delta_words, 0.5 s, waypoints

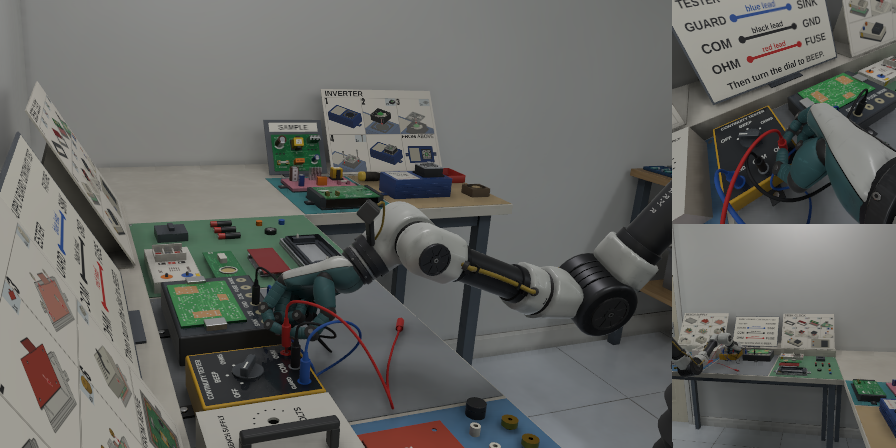R -45 412 807, -29 74 -61, -90 -1 43, 2, tips 18 35 106, 19 57 108, 7 45 63, -10 43 56, -22 42 51. Base. Camera 1328, 2 29 96, 100 -6 0

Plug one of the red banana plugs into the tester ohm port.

R right 1 down 11 away 1 tipaway 0 close 2t503524484i505478483m500500501r500500500l500500501 B500500500
